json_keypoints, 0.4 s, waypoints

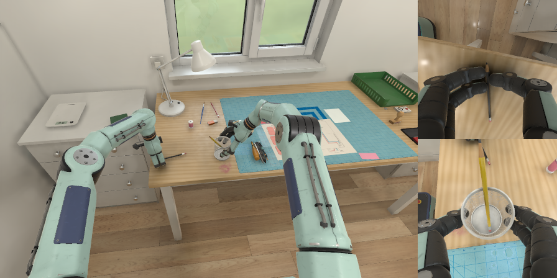R 791 -170 65, 10 58 -81, 99 -16 0, 72, tips 0 -49 177, 15 45 178, -15 46 178. L 787 153 4, 3 -8 -100, 96 26 0, 2, tips 0 14 159, 15 -12 160, -15 -10 159. Camera 51 -10 855, 71 -8 -70, -12 -99 0
{"right": {"points": [779.2, -239.4, 161.8, 745.6, -162.0, 64.9, 836.3, -177.1, 65.0], "thumb": [0.0, -48.7, 176.6], "index": [15.2, 45.3, 177.8], "middle": [-15.2, 46.0, 177.8]}, "left": {"points": [783.5, 163.4, 123.1, 797.2, 156.4, 3.6, 775.8, 150.6, 3.6], "thumb": [0.0, 13.6, 158.6], "index": [15.2, -11.6, 160.0], "middle": [-15.2, -10.4, 158.9]}}

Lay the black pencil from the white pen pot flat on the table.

{"right": {"points": [779.3, -239.5, 161.9, 752.9, -163.3, 65.0, 829.2, -175.9, 65.1], "thumb": [0.0, -40.1, 175.7], "index": [15.2, 38.9, 177.0], "middle": [-15.2, 39.4, 177.0]}, "left": {"points": [783.7, 163.5, 122.1, 799.0, 156.8, 2.5, 774.5, 150.2, 2.5], "thumb": [0.0, 15.6, 159.2], "index": [15.2, -13.8, 160.1], "middle": [-15.2, -11.4, 158.9]}}
